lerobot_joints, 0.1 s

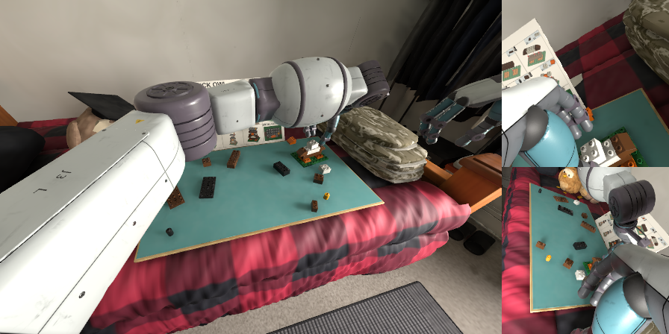R joints -8 84 66 100 119 -88 -50, 550 -577 244, -1 0 -100, 50 87 -1, 45, tips 21 25 153, 34 91 155, 9 91 155. L joints 127 -13 -88 68 52 -95 95, 777 -355 128, 1 0 -100, -97 -26 -1, 44, tips 21 -26 153, 33 -91 154, 9 -90 155. Torso joints 271. Camera 263 -12 481, 73 -12 -68, -16 -99 0
{"right_j1.pos": -8.5, "right_j2.pos": 83.8, "right_j3.pos": 65.6, "right_j4.pos": 100.5, "right_j5.pos": 118.8, "right_j6.pos": -88.2, "right_j7.pos": -49.9, "right_grip.pos": 38, "right_thumb_x.pos": 21.3, "right_thumb_y.pos": 25.4, "right_thumb_z.pos": 153.1, "right_index_x.pos": 33.6, "right_index_y.pos": 91.0, "right_index_z.pos": 154.9, "right_middle_x.pos": 8.7, "right_middle_y.pos": 91.2, "right_middle_z.pos": 154.5, "left_j1.pos": 127.0, "left_j2.pos": -13.3, "left_j3.pos": -88.4, "left_j4.pos": 68.4, "left_j5.pos": 52.4, "left_j6.pos": -95.2, "left_j7.pos": 94.6, "left_grip.pos": 37, "left_thumb_x.pos": 21.0, "left_thumb_y.pos": -26.0, "left_thumb_z.pos": 153.1, "left_index_x.pos": 33.2, "left_index_y.pos": -90.6, "left_index_z.pos": 154.4, "left_middle_x.pos": 9.3, "left_middle_y.pos": -90.4, "left_middle_z.pos": 154.7, "t1.pos": 271.2}

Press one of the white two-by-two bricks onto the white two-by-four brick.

{"right_j1.pos": -8.6, "right_j2.pos": 83.8, "right_j3.pos": 65.6, "right_j4.pos": 100.6, "right_j5.pos": 118.7, "right_j6.pos": -88.1, "right_j7.pos": -49.8, "right_grip.pos": 39, "right_thumb_x.pos": 21.4, "right_thumb_y.pos": 25.2, "right_thumb_z.pos": 153.1, "right_index_x.pos": 33.6, "right_index_y.pos": 90.9, "right_index_z.pos": 154.9, "right_middle_x.pos": 8.7, "right_middle_y.pos": 92.1, "right_middle_z.pos": 155.1, "left_j1.pos": 127.2, "left_j2.pos": -13.1, "left_j3.pos": -89.0, "left_j4.pos": 70.6, "left_j5.pos": 53.5, "left_j6.pos": -96.0, "left_j7.pos": 96.5, "left_grip.pos": 37, "left_thumb_x.pos": 21.1, "left_thumb_y.pos": -26.4, "left_thumb_z.pos": 153.1, "left_index_x.pos": 33.6, "left_index_y.pos": -89.9, "left_index_z.pos": 154.7, "left_middle_x.pos": 9.3, "left_middle_y.pos": -89.9, "left_middle_z.pos": 154.7, "t1.pos": 272.3}
